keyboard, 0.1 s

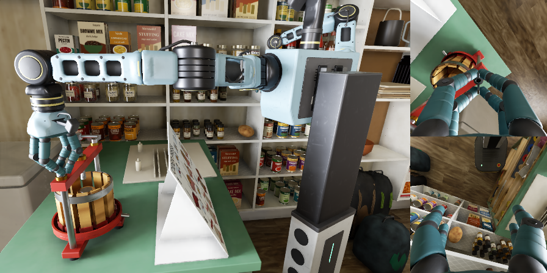R 326 149 1234, 0 100 0, -86 0 -51, 112, tips 19 -66 131, 19 66 131, -19 66 131, -19 -66 131. L -326 250 509, 0 100 1, -53 0 -85, 0, tips 19 6 131, 19 -8 131, -19 -7 131, -19 7 131. Base. Camera 507, 1 31 95, 100 -3 0

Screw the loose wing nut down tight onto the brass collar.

L> e10 thumb 0 -1 0 index 0 2 -2 middle 0 1 -2 ring 0 -1 -2
